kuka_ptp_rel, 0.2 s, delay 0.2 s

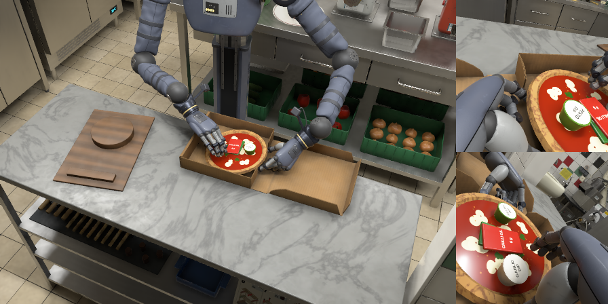R joints 23 12 -42 97 38 -50 -14, 515 70 36, 19 29 -94, 53 78 34, 84, tips 15 -2 125, 21 96 126, 4 96 126, -12 97 122, -28 98 106. L joints 15 49 -28 84 106 -43 -7, 523 240 17, -12 -75 -65, -99 16 0, 54, tips 14 0 125, 15 -93 125, 6 -44 74, -10 -40 65, -21 -39 59. Torso joints 769. Base. Camera 1566 334 1149, -68 -14 -72, -21 98 1

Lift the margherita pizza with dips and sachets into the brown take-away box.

R: PTP_REL {A1 0.75, A2 0.46, A3 -0.52, A4 0.61, A5 0.10, A6 -0.37, A7 1.11}
R: GRIP(83.1)
R: SET_thumb({thumb_x -0.6, thumb_y -2.5, thumb_z -0.6})
L: PTP_REL {A1 0.61, A2 1.05, A3 -0.57, A4 0.38, A5 -1.52, A6 0.04, A7 1.05}
